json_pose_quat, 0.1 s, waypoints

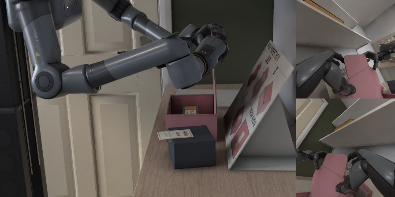R 559 -143 249, 25 83 -50, 47 35 81, 46, tips 17 3 124, 27 89 125, 6 44 75, -13 40 67. L 568 53 247, 21 -84 -51, -45 38 -81, 47, tips 17 -3 123, 27 -89 125, 6 -44 75, -13 -40 67. Base. Camera 494 -1452 506, -9 96 -27, 100 8 -5
{"right": {"position": [0.559, -0.143, 0.249], "rotation": [0.014, -0.275, -0.823, -0.497], "gripper": 0.046, "thumb": [0.017, 0.003, 0.124], "index": [0.027, 0.089, 0.125], "middle": [0.006, 0.044, 0.075], "ring": [-0.013, 0.040, 0.067]}, "left": {"position": [0.568, 0.053, 0.247], "rotation": [0.026, 0.253, -0.830, 0.496], "gripper": 0.047, "thumb": [0.017, -0.003, 0.123], "index": [0.027, -0.089, 0.125], "middle": [0.006, -0.044, 0.075], "ring": [-0.013, -0.040, 0.067]}, "base": [0.000, 0.000, 0.000]}

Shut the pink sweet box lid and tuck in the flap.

{"right": {"position": [0.541, -0.144, 0.248], "rotation": [-0.037, -0.175, -0.845, -0.505], "middle": [0.006, 0.045, 0.075]}, "left": {"position": [0.549, 0.055, 0.246], "rotation": [-0.022, 0.156, -0.848, 0.507], "thumb": [0.017, -0.004, 0.124], "index": [0.028, -0.089, 0.125], "middle": [0.006, -0.043, 0.076], "ring": [-0.013, -0.040, 0.066]}}
